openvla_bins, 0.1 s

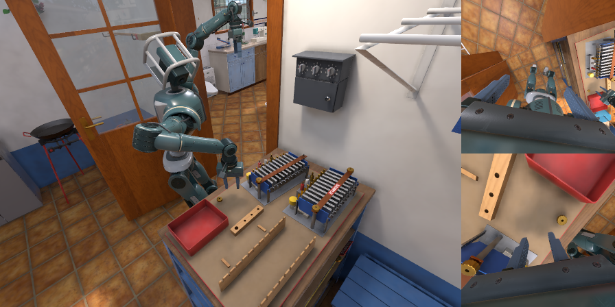R 7 146 981, 9 82 57, -99 3 12, 40. L 40 -562 1213, 9 82 57, 14 55 -82, 110. Base. Camera 1683, -9 -82 -57

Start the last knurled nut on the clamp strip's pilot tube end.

123 132 131 125 103 111 93 128 128 128 128 128 128 255 128 128 128
